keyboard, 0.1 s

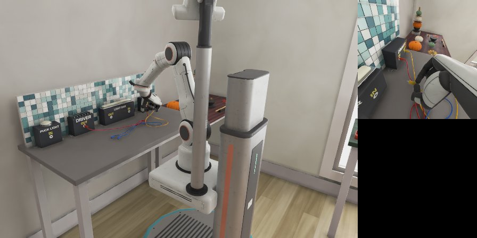R -207 563 1655, -30 91 29, 69 -1 73, 0, tips 25 53 155, 26 76 157, 9 63 89, -14 61 80, -32 60 72. Base. Camera 615, 1 35 94, 100 -2 0

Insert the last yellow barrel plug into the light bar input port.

> a14 f1 s9 q1
